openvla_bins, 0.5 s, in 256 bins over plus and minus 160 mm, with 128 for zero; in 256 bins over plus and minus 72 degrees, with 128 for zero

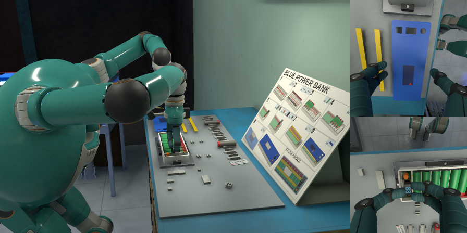R 0 102 1031, 2 95 32, -13 -31 94, 9, tips 0 -14 129, 12 12 131, -12 12 131. L -47 -4 1327, 2 95 30, -99 6 -12, 90, tips 0 54 145, 12 -53 147, -12 -53 147. Base. Camera 481, -2 -95 -32

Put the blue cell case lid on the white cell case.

129 138 130 128 128 127 0 128 128 128 128 128 128 128 128 128 128 143 132 130 129 128 181 128 128 128 128 128 128 128 128 128 128 128 128
